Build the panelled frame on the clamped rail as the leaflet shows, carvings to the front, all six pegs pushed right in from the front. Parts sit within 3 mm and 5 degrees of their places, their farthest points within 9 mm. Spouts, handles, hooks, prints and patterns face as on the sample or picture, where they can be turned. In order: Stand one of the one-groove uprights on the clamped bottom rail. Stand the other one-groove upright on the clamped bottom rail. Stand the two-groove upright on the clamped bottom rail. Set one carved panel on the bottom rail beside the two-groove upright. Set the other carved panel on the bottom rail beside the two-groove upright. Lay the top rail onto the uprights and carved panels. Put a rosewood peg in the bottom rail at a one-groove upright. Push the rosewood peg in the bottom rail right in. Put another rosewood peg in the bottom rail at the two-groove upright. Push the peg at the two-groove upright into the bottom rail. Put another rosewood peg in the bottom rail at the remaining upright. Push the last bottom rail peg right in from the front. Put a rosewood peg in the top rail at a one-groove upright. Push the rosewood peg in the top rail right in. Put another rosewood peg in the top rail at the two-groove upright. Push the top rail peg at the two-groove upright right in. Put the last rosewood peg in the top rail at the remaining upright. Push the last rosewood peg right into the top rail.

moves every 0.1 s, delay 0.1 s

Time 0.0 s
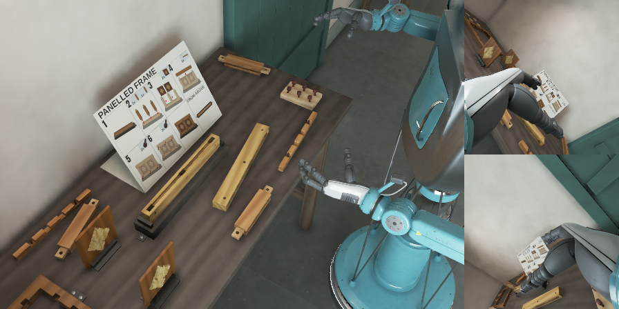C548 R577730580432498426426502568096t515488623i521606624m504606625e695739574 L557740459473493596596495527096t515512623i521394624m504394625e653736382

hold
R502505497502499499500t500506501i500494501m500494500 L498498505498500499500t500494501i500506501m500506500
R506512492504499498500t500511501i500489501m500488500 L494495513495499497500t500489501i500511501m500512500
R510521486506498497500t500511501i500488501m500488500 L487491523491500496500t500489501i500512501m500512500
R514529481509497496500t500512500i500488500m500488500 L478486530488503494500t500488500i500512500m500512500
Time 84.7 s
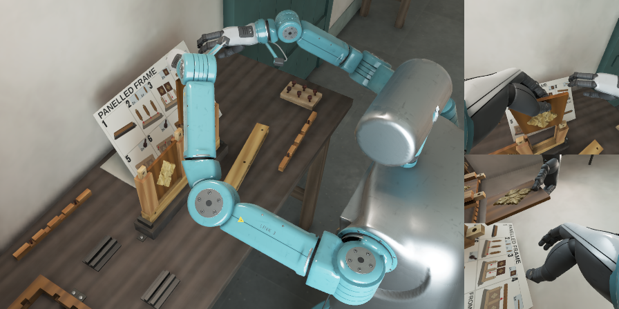C548 R487725545430568522430440462060t515509624i521584625m504585625e600740541 L477709507531579553584504445003t515464625i522447625m503444625e490713407

L500501500498497499500
L500501500498497499500
L499502500498497500500
L499504500
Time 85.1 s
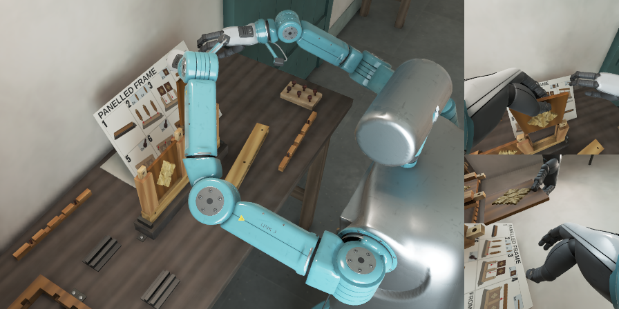C548 R487725545430568522430440462060t515509624i521584625m504585625e600740541 L477710507530580552586501448003t515464625i522447625m503444625e491712407

L500509500499499500500e498501496
L500513499e497505495
L499513499
L500512500
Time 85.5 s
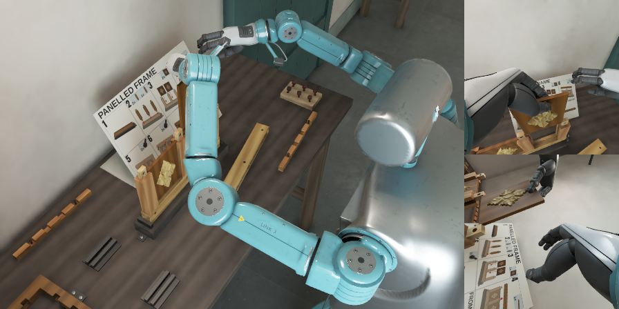C548 R487725545430568522430440462060t515509624i521584625m504585625e600740541 L476714506529581551587501450003t515464625i522447625m503444625e490713406

L500508500
hold
hold
hold
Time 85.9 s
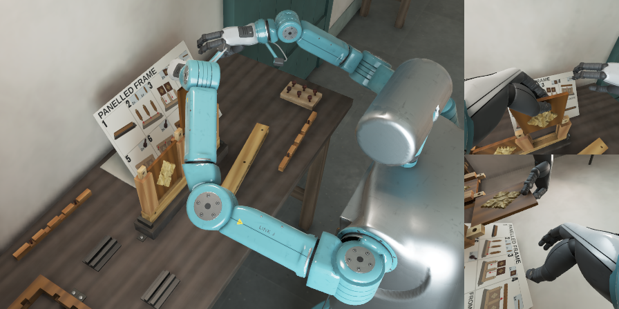C548 R487726545430568522430440462060t515509624i521584625m504585625e600740541 L476717506529581551587501450003t515464625i522447625m503444625e489716406

hold
L500503500
L500507500
L500509500
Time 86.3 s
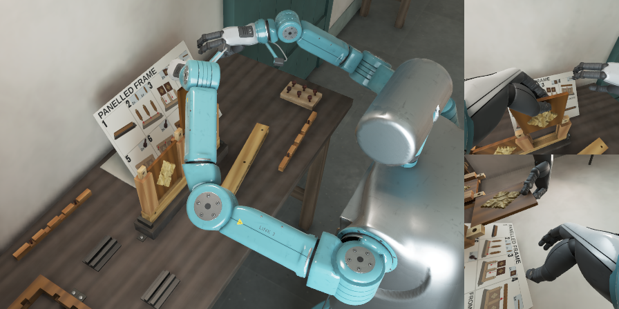C548 R487725545430568522430440462060t515509624i521584625m504585625e600740541 L477717506529581551587501450003t515464625i522447625m503444625e489716406

L500508500
L500504500
L500501500
hold
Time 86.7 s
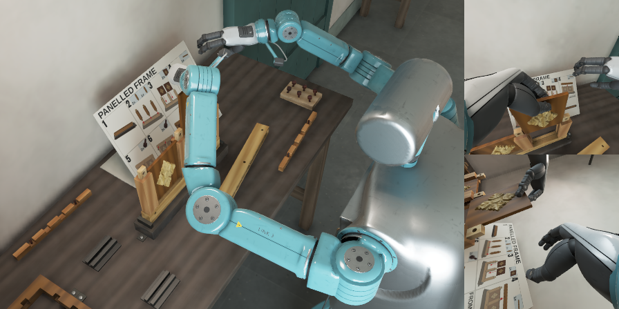C548 R487725545430568522430440462060t515509624i521584625m504585625e600740541 L476721506529581551587501450003t515464625i522447625m503444625e489718405

hold
L500511500500499499500
L500523500
L499532500
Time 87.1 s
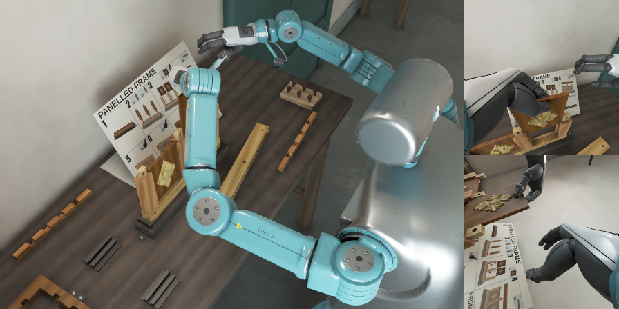C548 R487725545430568522430440462060t515509624i521584625m504585625e600740541 L476724506529581551587500451003t515464625i522447625m503444625e489719405

L499534500
L499536500
L499537499500499500500e498519492
L500535499
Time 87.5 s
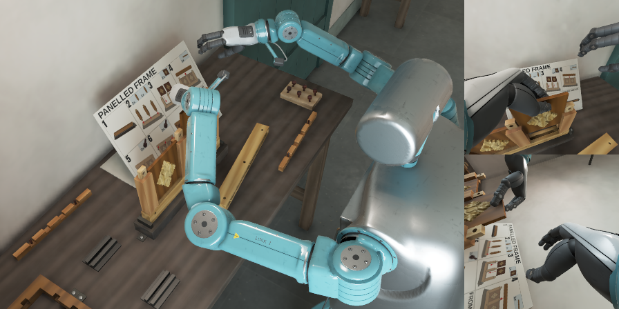C548 R487725545430568522430440462060t515509624i521584625m504585625e600740541 L476739507529581552587500451003t516464625i522447625m503445625e488728402

L500532500
L500528500499500499500
L500523500
L500517500
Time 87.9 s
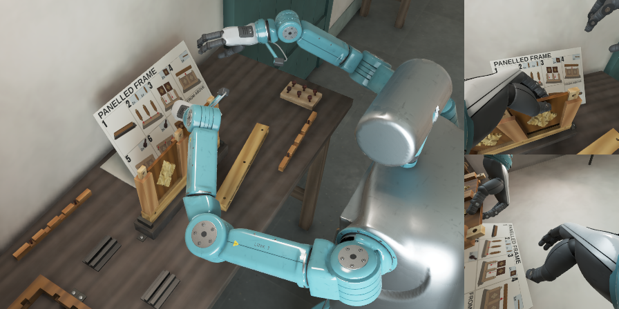C548 R487725545430568522430440462060t515509624i521584625m504585625e600740541 L476752506529581551588499452003t516464625i522447625m503444625e488736400

L500512500
L500506499
hold
hold
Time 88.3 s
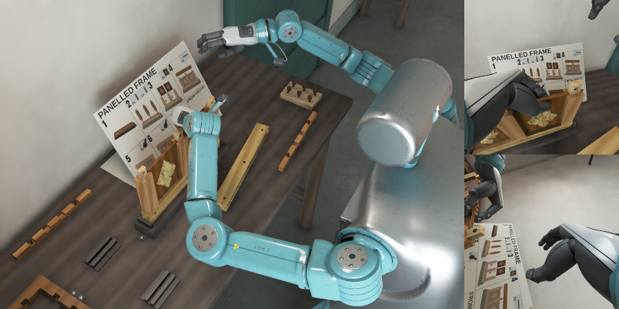C548 R487725545430568522430440462060t515509624i521584625m504585625e600740541 L476756506529581551588499452003t516464625i522447625m503445625e489739399

L500502500t502490497i498508497m501502499
Lt501497499i499503499m500501500
Lt500501500i500499500m500499500
Lt500501500i501499500
Lt500502500i501498500m500498500
Lt500502500i500498500m500497500
Lt500505500i500493500m500494500
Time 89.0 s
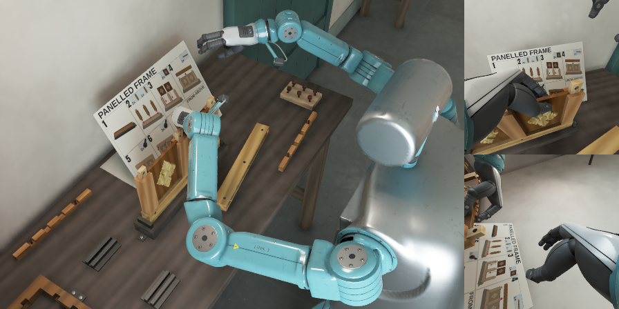C548 R487726545430568522430440462060t515509624i521584625m504585625e600740541 L476756506529581551588499452007t516466625i522445626m504443625e489739399

Lt500509500i500488500m500490500
Li499488500m500490500
Lt499505499
hold
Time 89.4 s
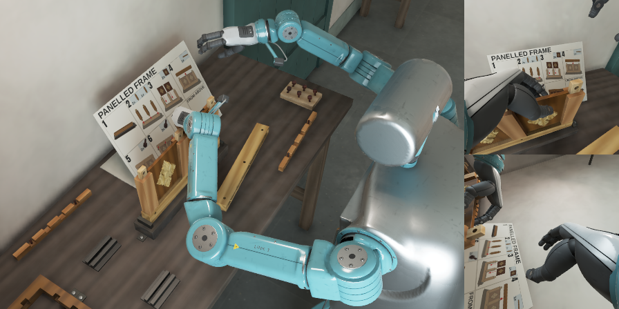C548 R487725545430568522430440462060t515509624i521584625m504585625e600740541 L476756506529581551588499452025t516474625i522434626m504433625e489739399

hold
hold
hold
L500498500
L500489500
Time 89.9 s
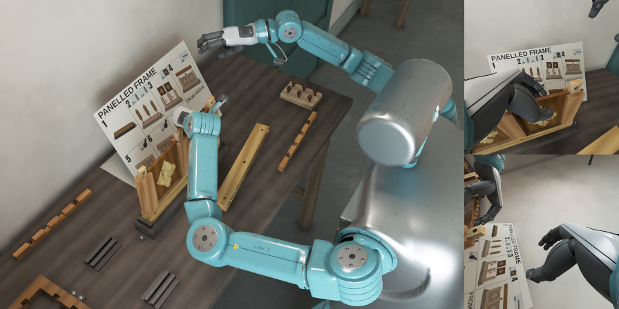C548 R487725545430568522430440462060t515509624i521584625m504585625e600740541 L476756506529581551588499452030t515476624i521431626m504430625e489739399

L501479500501499500500t500503500i500497500m501498500
L508473496502499500500t500508500i500492500m501492500
L517474491503499500500t500513500i500487500m500487500
L527492487503498500500t500515500i500486500m500486500e496503487
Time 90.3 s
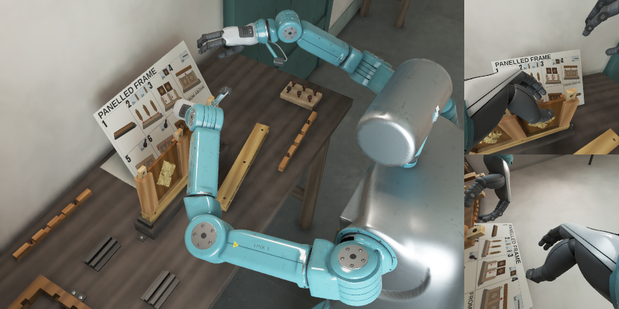C548 R487725545430568522430440462060t515509624i521584625m504585625e600740541 L478747505529580553588500453040t515480624i521425626m504425626e488736399

L535514486503498499500m500490500e498516484
L536533490503499499500e503527486
L530543495503499499500e507532490
L525548499503499499500e510533493
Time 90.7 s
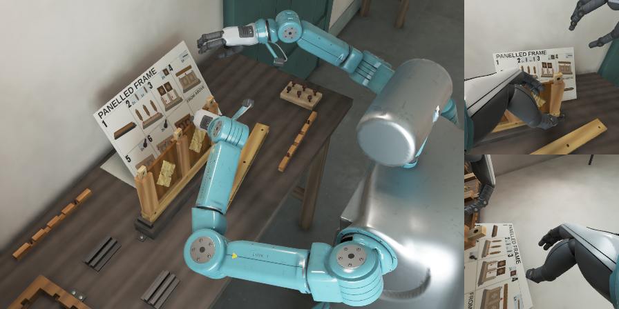C548 R487725545430568522430440462060t515509624i521584625m504585625e600740541 L492754501528577558589502455064t515493624i521414626m504413626e488742394

L521549500503499499500e512533494
L519550502503499499500e514532494
L518551502503499499500
L515549502503499499500
